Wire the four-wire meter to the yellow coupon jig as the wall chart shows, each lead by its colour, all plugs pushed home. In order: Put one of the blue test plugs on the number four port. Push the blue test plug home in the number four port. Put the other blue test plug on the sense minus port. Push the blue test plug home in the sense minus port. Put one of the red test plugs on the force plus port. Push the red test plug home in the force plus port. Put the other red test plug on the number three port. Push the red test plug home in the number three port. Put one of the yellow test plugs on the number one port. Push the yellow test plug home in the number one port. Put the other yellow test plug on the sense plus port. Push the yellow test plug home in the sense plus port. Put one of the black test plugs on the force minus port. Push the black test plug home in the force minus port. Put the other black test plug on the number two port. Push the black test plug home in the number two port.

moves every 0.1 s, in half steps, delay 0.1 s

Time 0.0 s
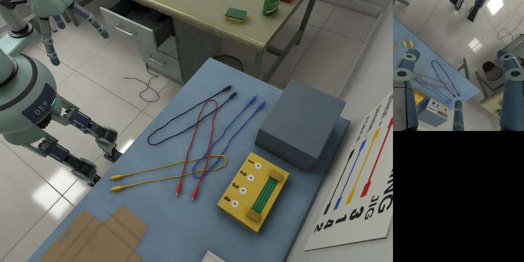C561 R411601379500600500534500594142t500418647i571541647m429541647e331506386

hold
B503502498
B510507492
B519514484
B529520477
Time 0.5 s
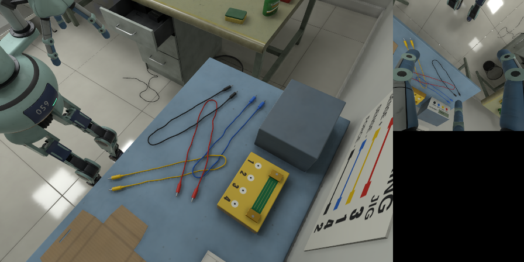C561 R413601378500600500535500594142t500418647i571541647m429541647e333506387

B537525471
B542528467
B546531463
B547531462
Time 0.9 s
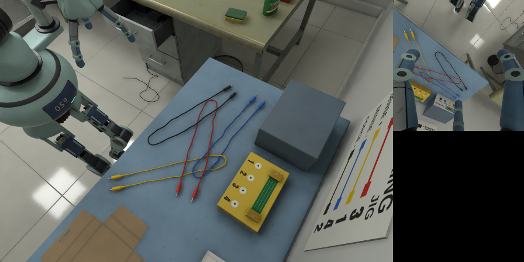C561 R432601375500600500544500590142t500418647i571541647m429541647e351506391

B547531462
B543529466
B539526469
B532522474
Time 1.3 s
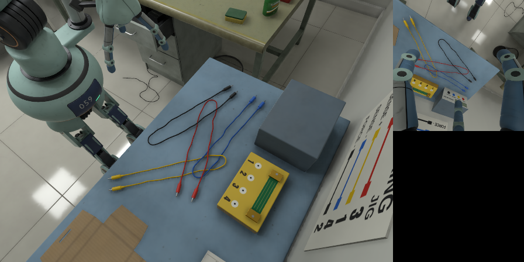C561 R454602369500600500553500584142t500418647i571541647m429541647e375506393

B523516481
B513509489
hold
hold
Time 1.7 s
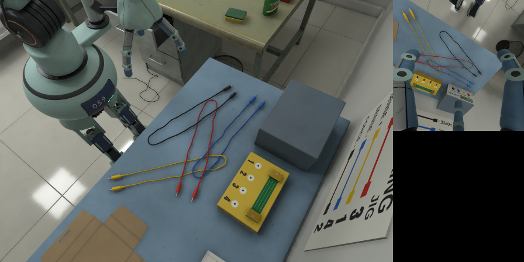C561 R464602365499600500558500582142t500418647i571541647m429541647e388506393

hold
hold
hold
hold
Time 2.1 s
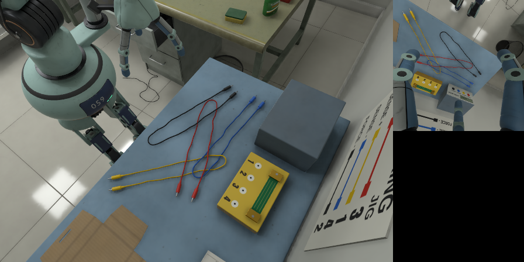C561 R462601365500600500558500582142t500418647i571541647m429541647e387506393

hold
hold
hold
R500498500
R500498500e496510501
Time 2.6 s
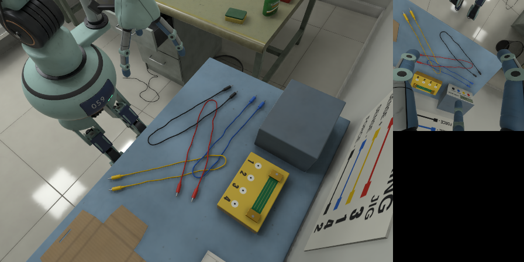C561 R463601365500600500558500582142t500418647i571541647m429541647e388506393

Re493516503
Re493522503
R500496500e491522502
Re491524502
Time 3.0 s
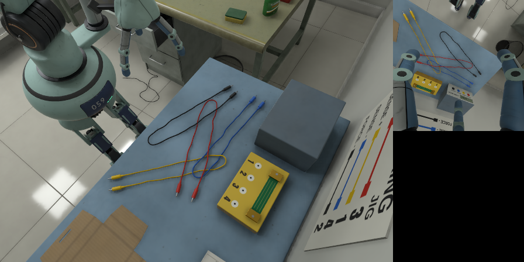C561 R462601365500600500558500582142t500418647i571541647m429541647e386509393

Re491528502
Re491530502
Re491534502
Re491536502
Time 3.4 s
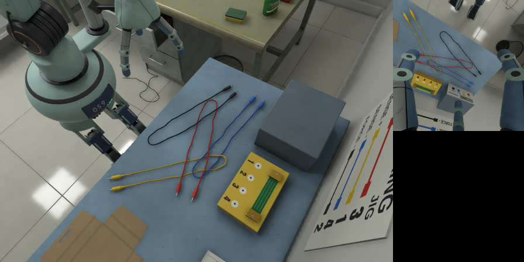C561 R463601365500600500558500582142t500418647i571541647m429541647e385515394

Re491538502
Re491538502
Re494540501
Re494540501
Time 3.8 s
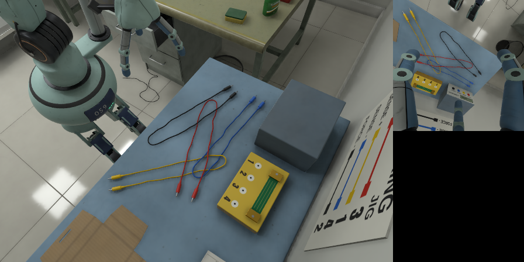C561 R462601365500600500558500582142t500418647i571541647m429541647e383523394

Re496540501
Re496538499
Re498538500
Re498538500
